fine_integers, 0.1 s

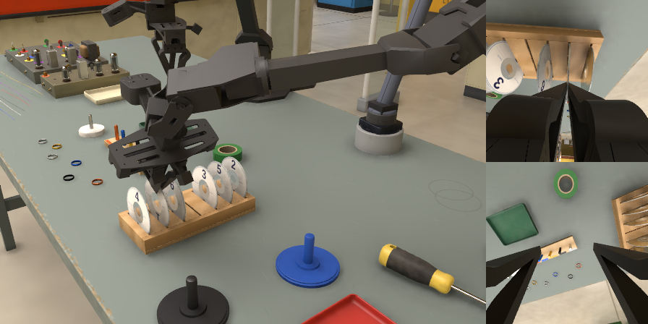R 428 -118 185, 1 -1 -100, 17 99 0, 66. L 538 108 90, 7 -50 -86, 99 17 -2, 0. Camera 708 737 444, -40 -80 -44, -89 45 0
42833,-11775,18495,2636,31182,-78,6600,53796,10831,8961,17440,20707,-4905,37

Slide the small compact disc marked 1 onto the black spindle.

42831,-11776,18485,2632,31186,-88,6600,53672,12609,12938,17345,20523,-4635,0
